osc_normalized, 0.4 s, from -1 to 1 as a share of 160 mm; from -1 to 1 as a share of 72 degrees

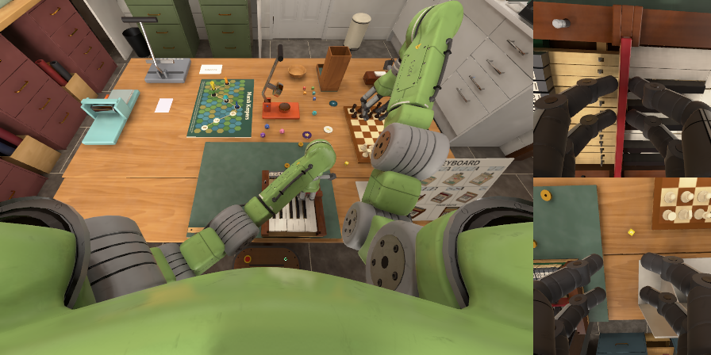R 581 -377 1103, 0 0 -100, 0 -100 0, 34, tips 18 -25 147, 18 25 147, -18 25 147, -18 -25 147. L 370 -151 887, -4 1 -100, -100 -2 4, 9, tips 18 13 146, 18 -12 146, -18 -13 146, -18 12 146. Base. Head 0 63. Camera 97 -2 1561, 45 0 -89, 0 -100 0

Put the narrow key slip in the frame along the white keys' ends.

[0.000, 0.000, 0.000, 0.000, 0.000, 0.000, 0.46, 0.000, 0.000, 0.000, 0.000, 0.000, 0.000, 0.000, 0.000, 0.000, 0.000, 0.000, 0.000, 0.000, 0.000, 0.020, 0.000, 0.000, 0.000, 0.80, 0.000, 0.009, 0.007, 0.000, -0.009, 0.007, 0.000, 0.003, 0.006, 0.000, 0.011, 0.004, 0.000, 0.000, 0.000, 0.000, 0.000]
